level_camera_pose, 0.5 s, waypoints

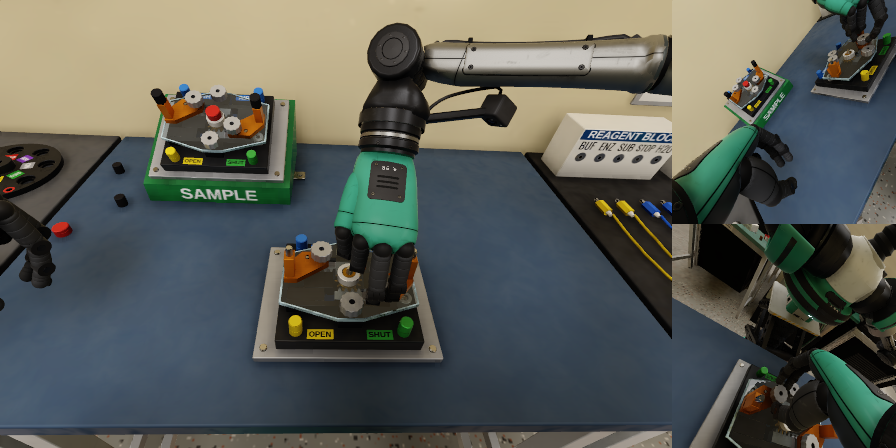R 68 297 231, -1 100 -3, -13 -3 -99, 24, tips 15 28 124, 24 66 125, 6 66 125, -10 40 58, -22 40 52. L -287 269 183, 0 100 0, -41 0 -91, 21, tips 15 -28 125, 24 -65 126, 6 -64 126, -10 -40 66, -22 -39 60. Base. Head -16 32. Camera 379, 4 69 73, 100 -6 0
R517574308499600497487497401024t500500500i500500500m500500500r500500500l500500500 L428567296500600500459500409021t500500500i500500500m500500500r500500500l500500500 B500500500 E500500

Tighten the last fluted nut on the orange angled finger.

R517574307502600498585497447030t500497500i500502500m500503500r500499504l501499505 Lt500501500r500500499 E499500
